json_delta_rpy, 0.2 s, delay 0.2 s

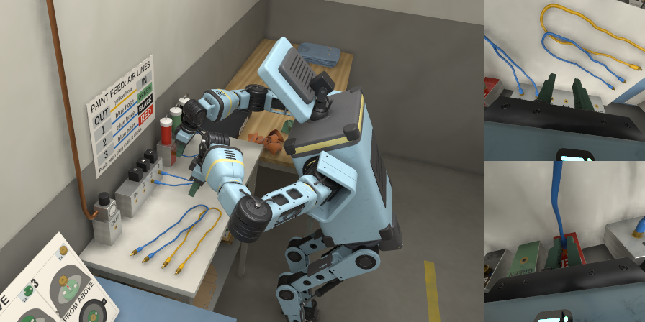R 632 21 63, 27 4 -96, 0 100 5, 12. L 466 297 132, 31 1 -95, 1 100 2, 34. Base. Camera 76 1374 1059, 18 -80 -57, -96 -27 8

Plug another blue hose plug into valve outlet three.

{"right": {"position": {"x": 0.0, "y": 0.5, "z": -1.9}, "rotation": {"roll": 0.2, "pitch": -2.7, "yaw": 0.0}, "grip": 0.00}}
